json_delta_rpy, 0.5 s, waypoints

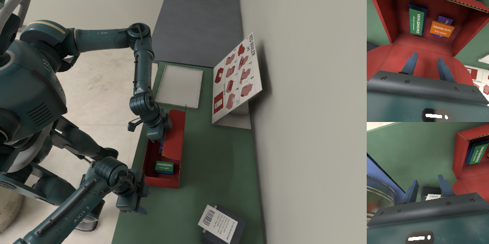R 465 -226 145, 34 -1 -94, -2 100 -1, 50. L 512 13 146, 45 0 -89, -1 100 0, 50. Base. Camera 549 -448 867, 1 61 -79, 99 10 8

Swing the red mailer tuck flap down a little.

{"right": {"position": {"x": -0.3, "y": 0.1, "z": 0.5}}, "left": {"position": {"x": 16.2, "y": 0.7, "z": -38.6}, "rotation": {"roll": -0.2, "pitch": -6.8, "yaw": -0.1}}, "base": {"forward": -0.1, "left": -0.1, "turn_left": 0.0}}
